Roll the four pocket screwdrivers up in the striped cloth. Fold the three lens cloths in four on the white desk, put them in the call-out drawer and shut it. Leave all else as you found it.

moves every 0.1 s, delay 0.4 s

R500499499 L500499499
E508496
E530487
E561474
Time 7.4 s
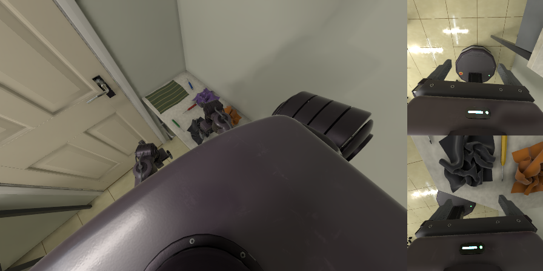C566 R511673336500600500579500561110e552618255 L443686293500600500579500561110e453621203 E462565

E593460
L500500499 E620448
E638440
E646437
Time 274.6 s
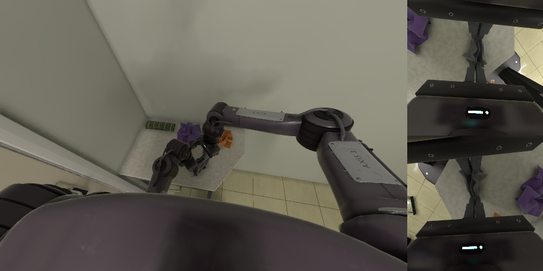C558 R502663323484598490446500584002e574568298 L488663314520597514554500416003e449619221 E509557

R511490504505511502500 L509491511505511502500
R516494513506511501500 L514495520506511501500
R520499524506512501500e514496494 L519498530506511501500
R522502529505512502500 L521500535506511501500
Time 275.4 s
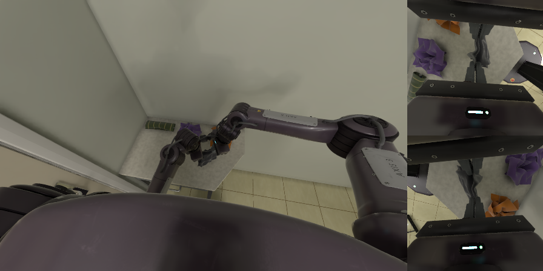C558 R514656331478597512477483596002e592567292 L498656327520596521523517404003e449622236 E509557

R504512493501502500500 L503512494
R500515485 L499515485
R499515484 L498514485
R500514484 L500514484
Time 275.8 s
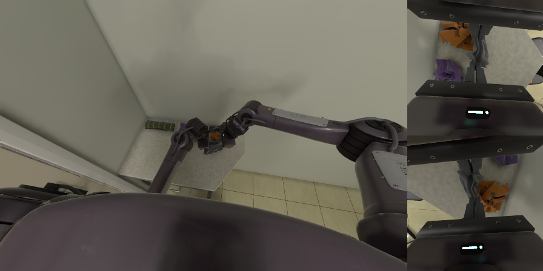C558 R523657343479595523494475597002e597567288 L507657342522594526506525403003e452623251 E509557

R501515483 L501515483
R501514482 L501515481
R500514480501500500500e503505495 L500514481
R500515482504500500500 L500515481503500500500
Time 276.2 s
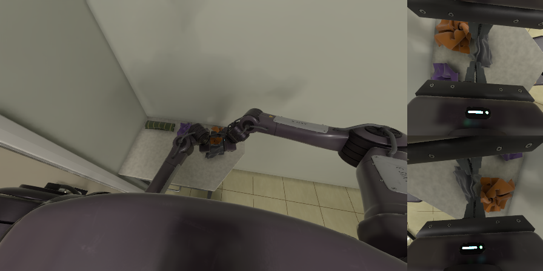C558 R525663339480595525496474596002e599570286 L508663339523594527504526404003e447623249 E509557

R500516482506500500500 L500516482506500500500
R500517481506500501500 L500517482506500500500
R501517482507500501500 L501516482506500500500
R501517482507500500500 L501516482507501500500
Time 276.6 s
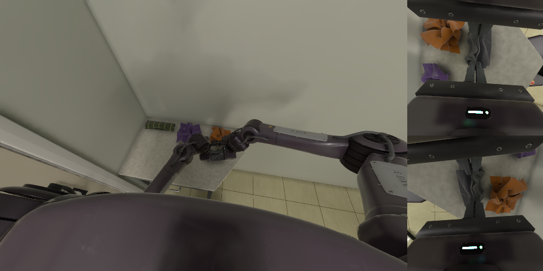C558 R525670332480595525496474596002e600573283 L508670331523594526505526404003e440623245 E509557

R501516482507500500500 L501517482507501500500
R500516482507500501500 L500517482507500500500
R500515483507500501500 L500515483507500500500
R500509489 L500509489504500501500
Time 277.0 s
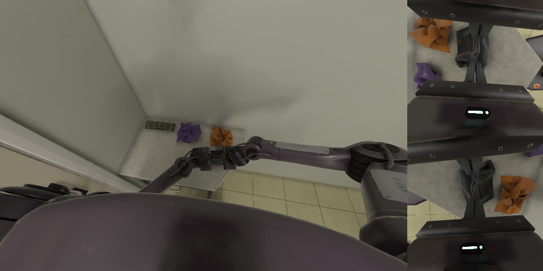C558 R526678324479592534496465594002e604577278 L509678323522591535505535406003e426621248 E509557

hold
L500500499500500500500
hold
R500499499
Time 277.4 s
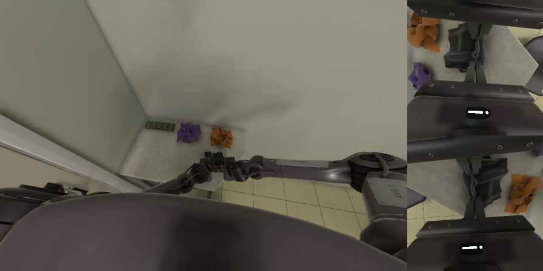C558 R526685317479588543496455589002e606582274 L509685316523587544504544411003e418617253 E509557

hold
L499499499
hold
hold
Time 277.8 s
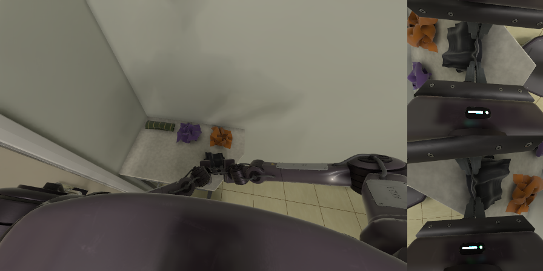C558 R526686316479587543496455589002e606582273 L509686315522587545504545411003e417617254 E509557

hold
R499489502501501500500 L498489503501501500500
R498478506502501500500e503491503 L498478506502501500500
R498474507503501500500e504489503 L497474507503501500500
R498475506503502500500e504491501 L497474508503501500500
R498474507502502500500 L498474508503502500500
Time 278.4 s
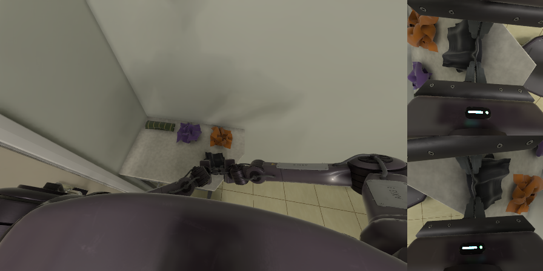C558 R526686316479587543496455589002e606582273 L509686315522587545504545411003e417617254 E509557

R498476507502501500500 L498476507
R499485503 L499486504501501500500
hold
L500499499
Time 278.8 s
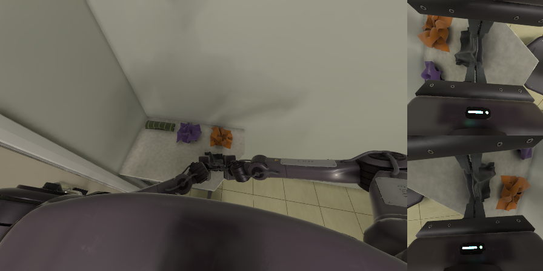C558 R525676319479586547498452587002e608578274 L508676318523585548502548412003e414616255 E509557

hold
R499500499
hold
hold
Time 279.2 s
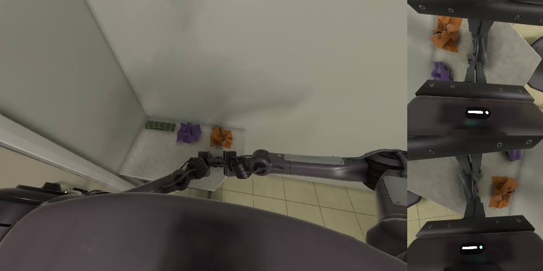C558 R525669321480585549499450587002e609576273 L508669321524584549501550413003e413615256 E509557

hold
R500485504504499500500 L500485503504498500500
R500473511509497500500 L501473509508496501500
R500482523511497500500 L500482520511497501500
R499498532512499500500e493499509 L498498531512499501500
R498504536513500501500e488503512 L497505536513500501500
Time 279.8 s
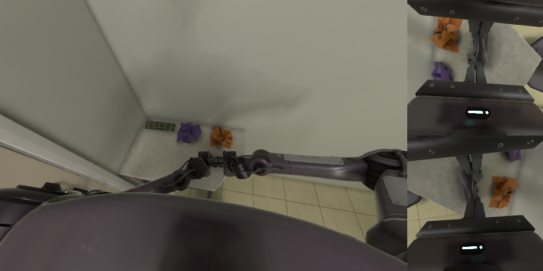C558 R525669321480585549498450586002e609576274 L508669321524584549501550414003e413615256 E509557

R498506533512500501500e487505511 L498506533512500500500
R498513517508500501500 L499513517507500500500
R499518499 L499519499
R501514486 L500514486
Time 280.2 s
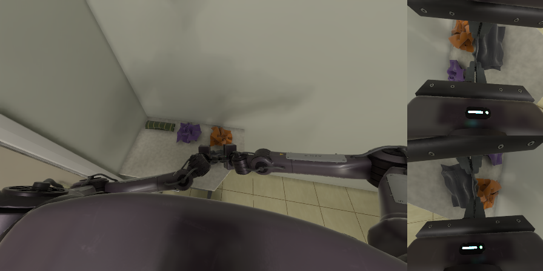C558 R524663332478575562496436577002e610573275 L507663332521575563503564423003e412612269 E509557

R501507481 L501506481
R501503480 L501503480
R501503481 L501502480
R500503481 L501502481501500500500
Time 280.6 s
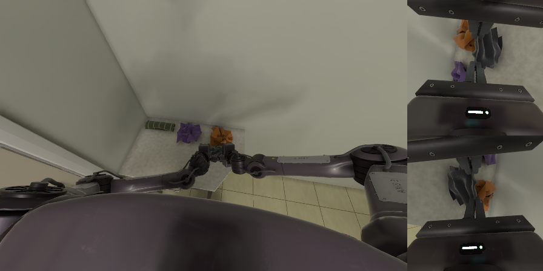C558 R524669338477569569497429570002e605577277 L507670337520569569503570429003e415612271 E509557

R501504480e504509490 L500503481
R501506481e503511489 L500507481
R501510482e501512490 L501510481
R501512483e500515488 L501512482
